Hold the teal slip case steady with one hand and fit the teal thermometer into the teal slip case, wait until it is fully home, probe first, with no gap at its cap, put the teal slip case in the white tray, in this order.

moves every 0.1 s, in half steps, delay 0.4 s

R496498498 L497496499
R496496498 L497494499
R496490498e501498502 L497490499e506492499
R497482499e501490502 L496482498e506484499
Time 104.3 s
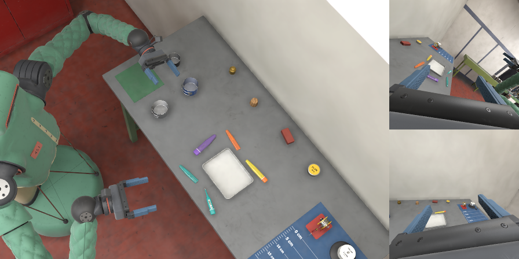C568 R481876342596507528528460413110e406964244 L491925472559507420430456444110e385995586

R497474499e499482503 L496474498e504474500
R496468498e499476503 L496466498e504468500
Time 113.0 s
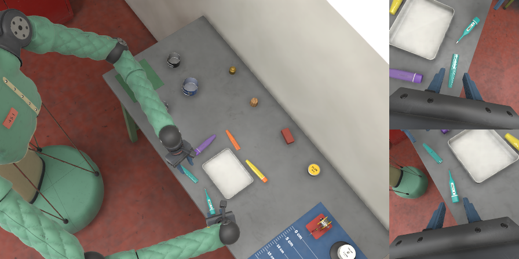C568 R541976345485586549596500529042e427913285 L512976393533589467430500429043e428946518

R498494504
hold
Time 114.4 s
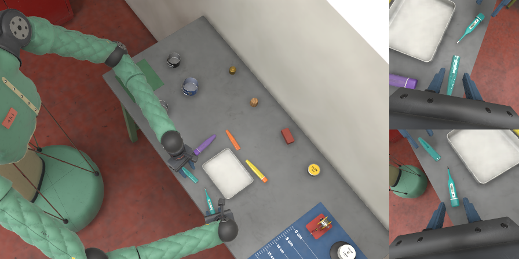C568 R541984348485586548596500530042e427916288 L515984390533589468431500428043e428947514

L498500501
hold
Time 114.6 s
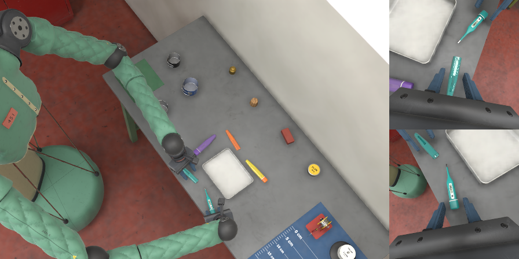C568 R540989350485586548595500530042e428917290 L516989389534588468431500427043e427948513

R498498501500500500460 L499498503500500500460
R498498501500500500460 L498498501500500500460
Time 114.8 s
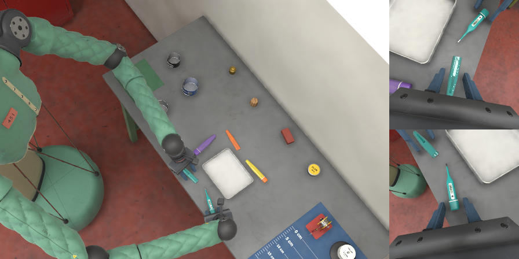C568 R540990350485586548595500530042e428917290 L516990389534588468431500427043e427949512

R498496501500500500460 L498498501500500500460
R498496501500500500469 L498496501500500500463
hold
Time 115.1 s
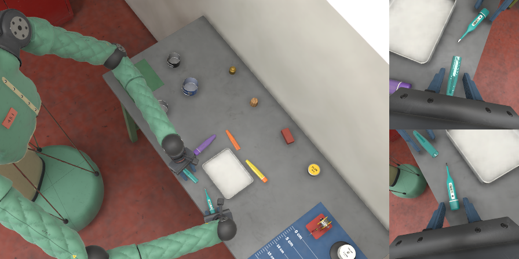C568 R540990350485586548595500530042e428917290 L516990389534588468431500427043e427949512

hold
hold
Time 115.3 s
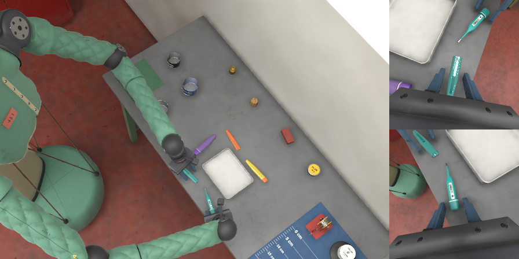C568 R540990350485586548595500530032e428917291 L516990389534588468431500427037e427949512

hold
hold
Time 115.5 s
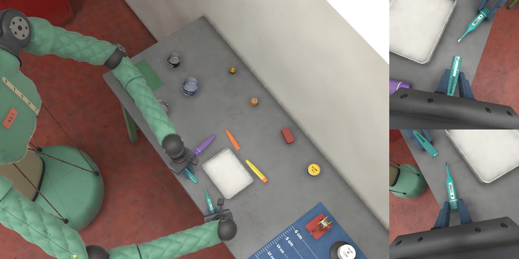C568 R540990350485586548595500530020e428917291 L516990389534588468431500427021e427949512

R497496502
R496496500 L497496502
hold
R496496500 L497498502
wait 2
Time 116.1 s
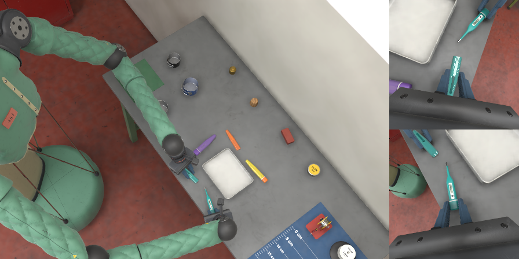C568 R540990350485586548595501530020e428917291 L516990389534588468431500427021e427949512

R500484500 L500484500
R504468502500498500500 L504468500500502500500
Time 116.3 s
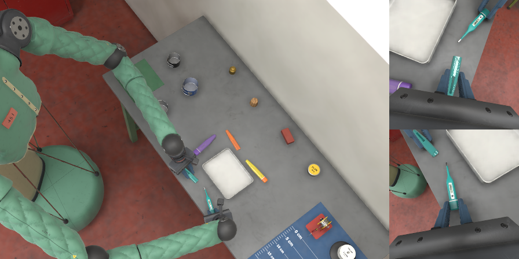C568 R540990350485586548595501530020e427918290 L516990389534588468431500427021e427949512

R516452504502490499500 L519452501500508500500
R531444510503482501500 L537444500500516500500
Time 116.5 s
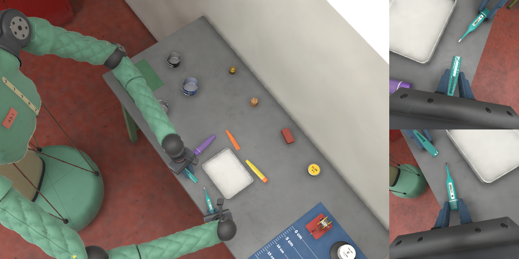C568 R540990350485586548595501530020e427918290 L516990389534588468431500427021e427949512

R549454513503476501500 L556454498500524500500
R557470518503470501500 L567472496500530500500
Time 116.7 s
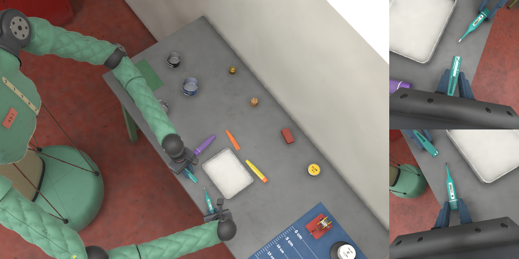C568 R540990350484586548595501530020e427917290 L516990389534588468431500427021e427949512

R546484515501474502500 L558486497500526500500
R531488510501482502500 L540488498500520500500
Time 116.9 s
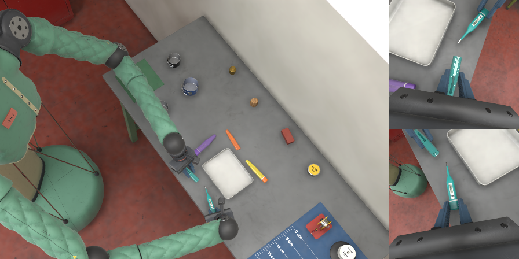C568 R541985350483586548595500533020e429915290 L518984389534588467430501429021e430947513

R511492503500490500500 L516490500
R498492501
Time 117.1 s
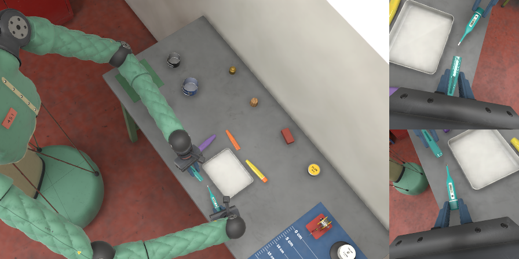C568 R546980351479585548591500540020e436911296 L523979389531588465424501435021e435942512

hold
hold
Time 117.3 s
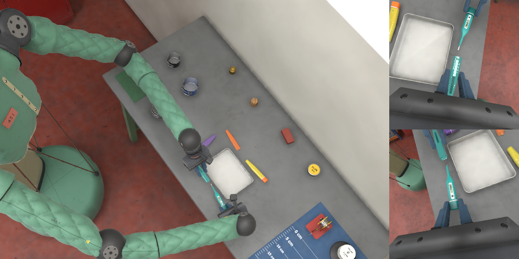C568 R552979352473585546587500550020e443906305 L530979388527589462418501443021e440939510

R497498502
R495496507
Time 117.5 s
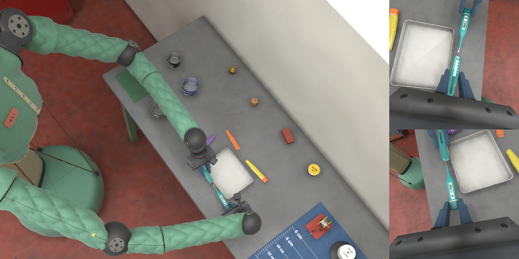C568 R555978353471584545585501553020e446904309 L533978388525589461415500447021e442937510

R490496515499500498500
R486494520
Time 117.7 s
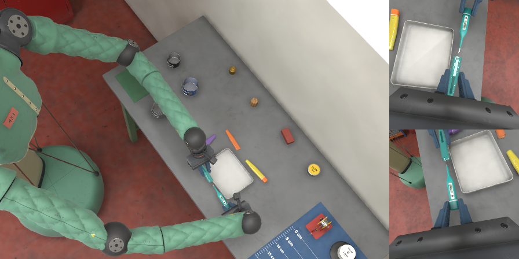C568 R554978353471585545585500553020e446904309 L532978388525589461415501447021e442937510

R480494525
R475494533
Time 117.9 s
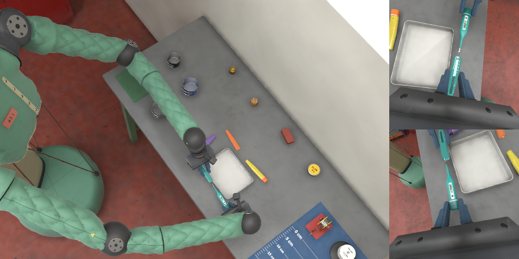C568 R554978353471585545585500553020e446904309 L532978388525589461415501447021e442937510

R472496539 L498496501
R473496541
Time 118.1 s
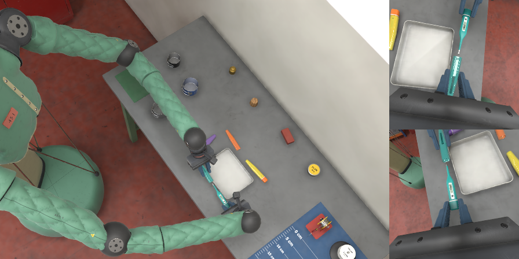C568 R554978354471585545585500553020e445904308 L533978388525589461415501447021e442937510

R476496535e502514527
R481496527500502500500
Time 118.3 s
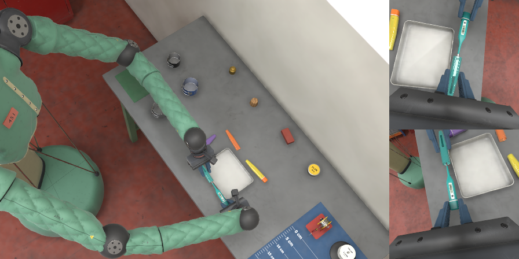C568 R553978356472585544585500553020e444906307 L533978388525589461415501447021e442937510

R479498528
R477498532
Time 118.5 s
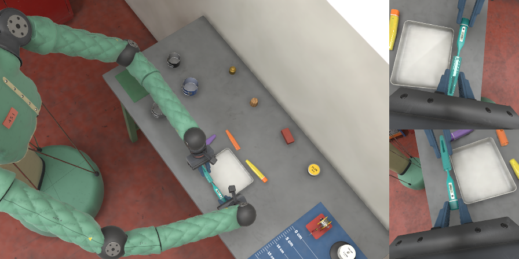C568 R549978361472585544585500553020e443907306 L533978388525589461415501447021e442937510

R474498536 L498496497
R472496539
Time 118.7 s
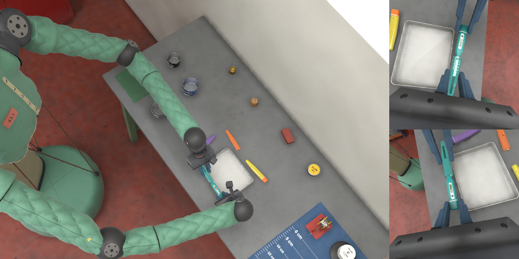C568 R547977364472585544585500553020e441909305 L533978388525589461415501447021e442937510

R474496536
R478498531
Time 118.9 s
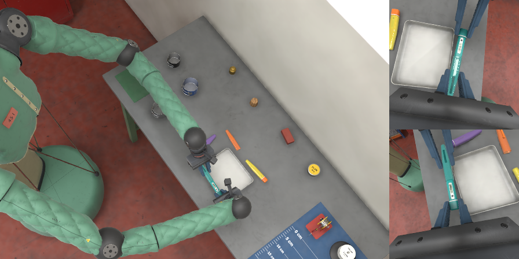C568 R546977367472585544585500553020e440911305 L533978388525589461415501447021e442937510

R483498526
R484498521
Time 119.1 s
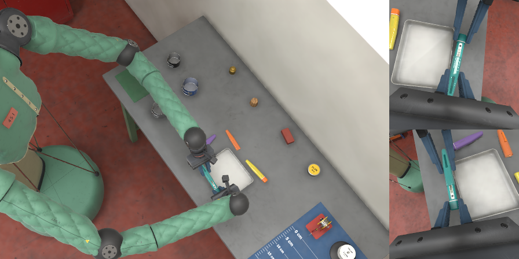C568 R544978370473585544585500553020e439912304 L533978388525589461415501447021e442937510

R487496517
R489496513
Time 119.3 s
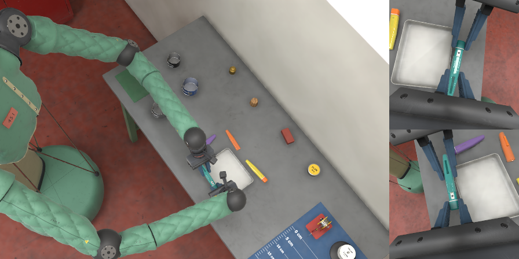C568 R541977374473586544585500553020e438913304 L533978388525589461415501447021e442937510

hold
hold
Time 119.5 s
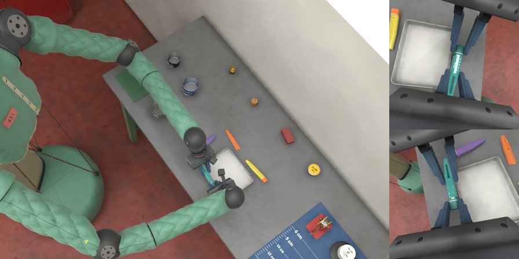C568 R540978376472585544585500553020e438914304 L533978388525589461415501447021e442937510

hold
R495496503
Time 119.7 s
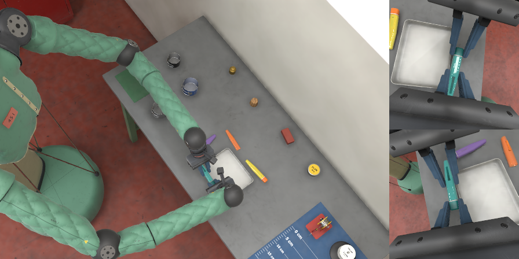C568 R539978377473586544585500552020e437914304 L532978389525589462415501447021e442937510

R499496498
R501498495
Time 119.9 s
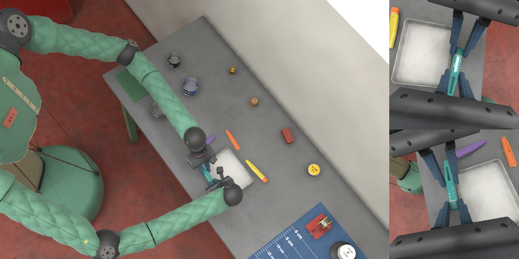C568 R539978378473586544585500552020e437914304 L532978389524589462415501447021e442937510

R500498496
hold
R499496498
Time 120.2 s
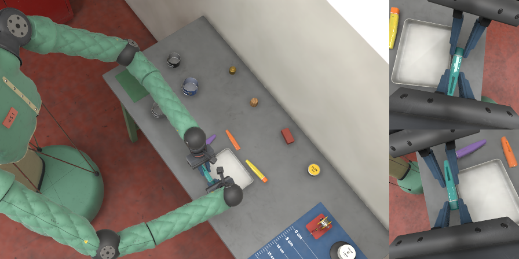C568 R539977377473586544585500552020e437914304 L532978389525589462415501447021e442937510

hold
hold
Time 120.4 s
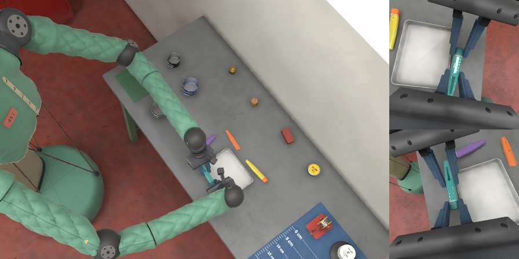C568 R539978377472585544585500553020e438914304 L533978388525589462415501447021e442937510

R495496503
R492496507500500500522
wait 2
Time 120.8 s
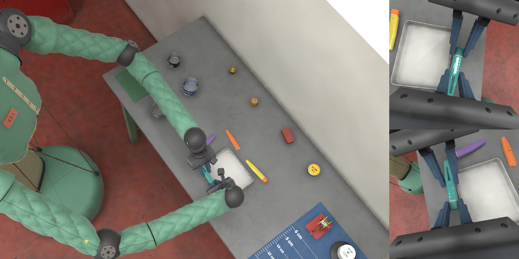C568 R540978377472585545585500553020e438914304 L533978388525589461415501447021e442937510

hold
hold
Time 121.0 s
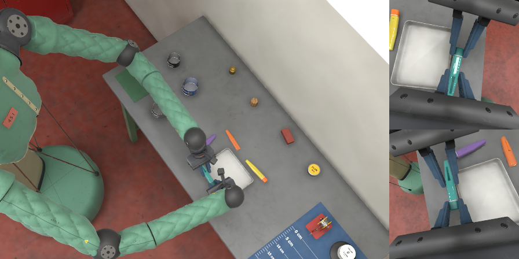C568 R539978377472585545585500553020e438914304 L533978388525589461415501447021e442937510

R501488497
R504474491 L500496500
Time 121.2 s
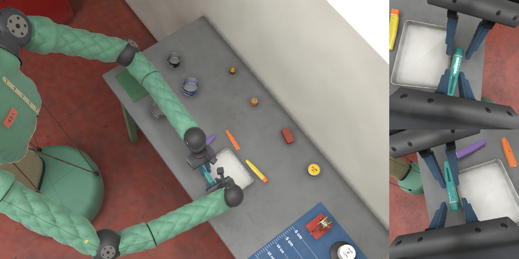C568 R539978378472585545585500553042e437914304 L533978388525589461415501447021e442937510

R511456480 L513496502
R516444468500500500507 L528496505
R525436456 L553496509
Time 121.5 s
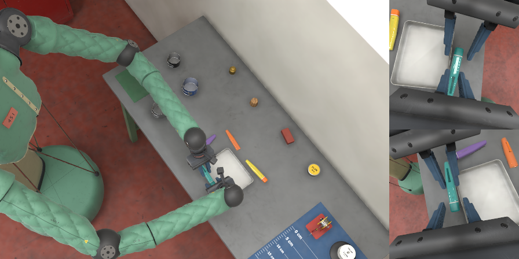C568 R539978378472585545585500553042e437914304 L533978388525589461415501447021e442937510

R532438447500500500508 L571498512
R529448454 L580498512
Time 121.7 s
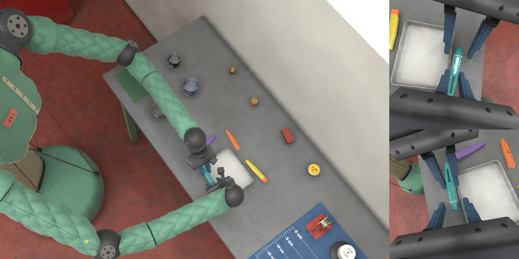C568 R540976377472585545585500553042e438913304 L533978388525589461415501447021e442937510

R519462468 L576504512498500501500
R505480485 L559518510
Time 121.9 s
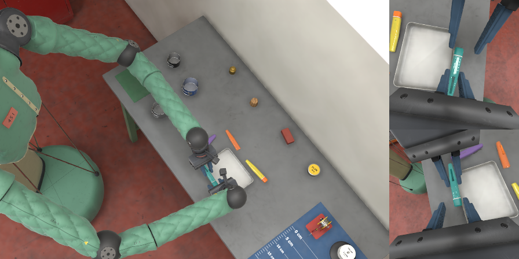C568 R541970374472585545585500553044e439911302 L536978388525589461415501447021e443936509

R500488496 L537536509e512500456
L513540502e503510461
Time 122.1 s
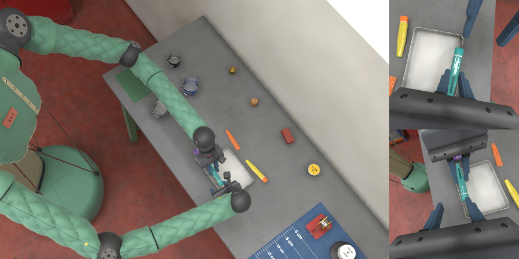C568 R545964368472585545585500553052e441907300 L544978390525589461415500447021e446934507

L503534501e500508468
L498522501
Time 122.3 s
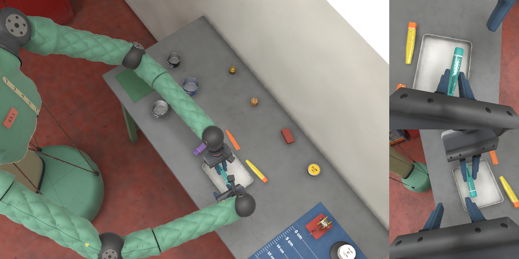C568 R547960365472585545585500553052e442904300 L552978391524589461415500447021e450931503

L497512499500500500521
hold
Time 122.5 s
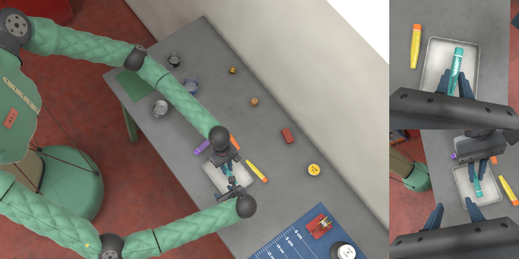C568 R548959364472585545585500553052e442903299 L556981391524589460415499447021e451931501

L498500501
hold
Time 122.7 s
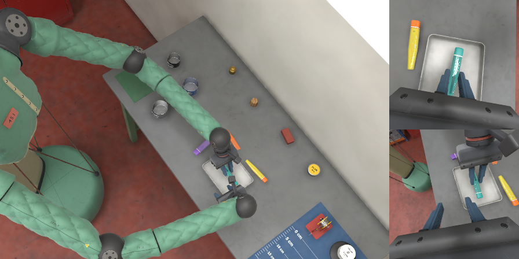C568 R548959364472585545585500553052e442903299 L557987391524589460415499447021e450932499

R497496499
hold
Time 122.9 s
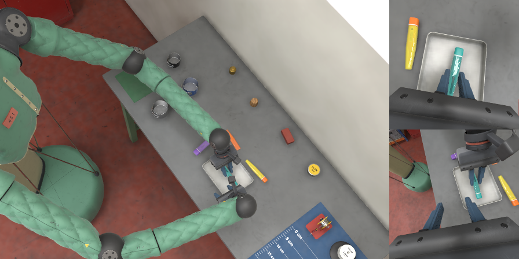C568 R548959364472585545585500553052e442903299 L557988391524589460415499447021e450933499

hold
hold
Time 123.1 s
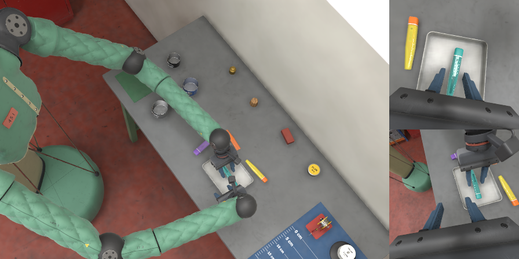C568 R548959364472585545585500553052e442903299 L558989391524589460415499447042e450933499

L497486502
L495476503
L495458507
L493444508500500500504
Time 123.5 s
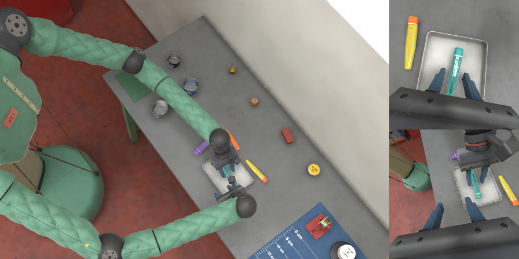C568 R548959364472585545585500553052e442903299 L557989391524589460415499447042e449933499

L492428514
L488420516500500500505
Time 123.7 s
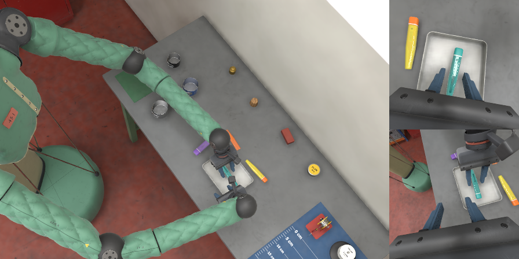C568 R548959364472585545585500553052e442903299 L557987392524589460415499447042e450933499

L488416519
L487418517
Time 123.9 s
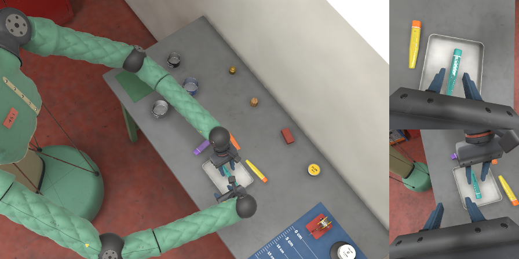C568 R548959364472585545585500553052e442903299 L557983392524589460415500447042e450932500

L487432514e511486503
L490454510
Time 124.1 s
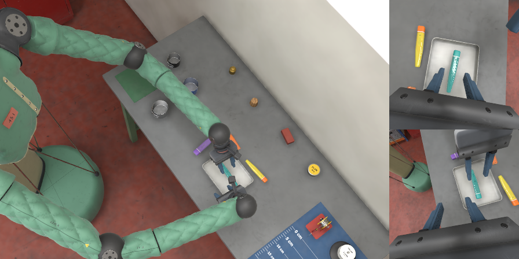C568 R548959364472585545585500553052e442903299 L556978393524589460415500447046e451930503

L493478504
L498488501
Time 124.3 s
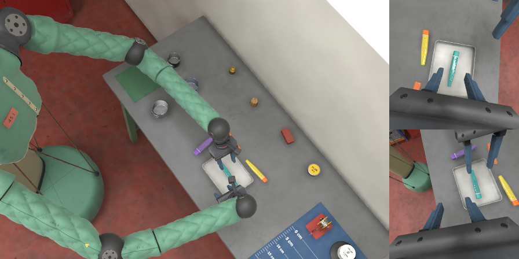C568 R548959364472585545585500553052e442903299 L555967396525588461415500447050e452928507

hold
hold
